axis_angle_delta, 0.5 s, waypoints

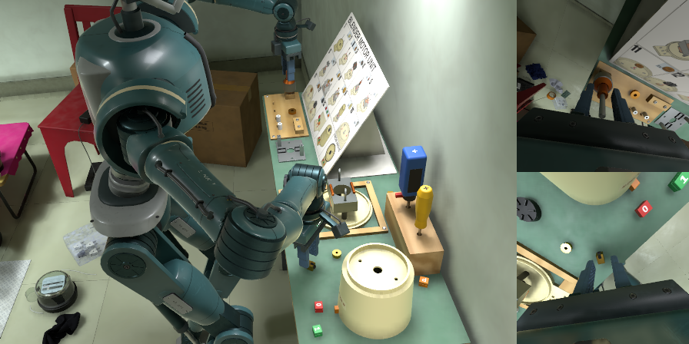R 329 -243 844, 0 0 -100, -61 -79 0, 30. L 376 458 890, 0 1 -100, 24 -97 -1, 33. Base. Camera 217 -1039 1734, 2 78 -63, 99 -8 -7

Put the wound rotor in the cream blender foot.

right position: 0.0 0.0 0.0
left position: 0.0 0.0 0.4; gripper: 0.0
base: 0.0 0.0 0.0
